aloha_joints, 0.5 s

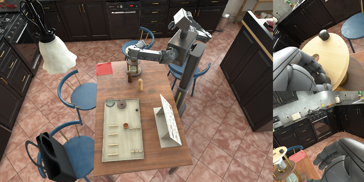R joints -49 43 67 130 120 -67 22, 301 -342 448, 8 86 -50, 100 -9 0, 27, tips 13 20 105, 18 59 106, 3 59 106, -11 60 102, -23 61 92. L joints 114 44 -125 129 51 -51 80, 459 101 346, 0 0 -100, -93 38 0, 17, tips 18 -24 104, 19 -53 105, 5 -53 105, -8 -36 47, -18 -35 43. Torso joints 863. Base. Camera -268 1220 1516, 32 -49 -81, -84 -55 0
[1.989, 0.764, -2.188, 2.252, 0.896, -0.892, 1.389, 0.20, 0.018, -0.024, 0.104, 0.019, -0.053, 0.105, 0.005, -0.053, 0.105, -0.008, -0.036, 0.047, -0.018, -0.035, 0.043, -0.852, 0.749, 1.173, 2.266, 2.095, -1.172, 0.384, 0.34, 0.013, 0.020, 0.105, 0.018, 0.059, 0.106, 0.003, 0.059, 0.106, -0.011, 0.060, 0.102, -0.023, 0.061, 0.092, 0.863, 0.000, 0.000, 0.000]

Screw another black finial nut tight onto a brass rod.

[1.973, 0.743, -2.166, 2.262, 0.882, -0.976, 1.496, 0.28, 0.018, -0.021, 0.104, 0.019, -0.056, 0.106, 0.005, -0.056, 0.105, -0.009, -0.036, 0.047, -0.018, -0.036, 0.043, -0.852, 0.749, 1.172, 2.266, 2.095, -1.172, 0.384, 0.34, 0.013, 0.020, 0.105, 0.018, 0.059, 0.106, 0.003, 0.059, 0.106, -0.011, 0.059, 0.102, -0.023, 0.061, 0.092, 0.863, 0.000, 0.000, 0.000]
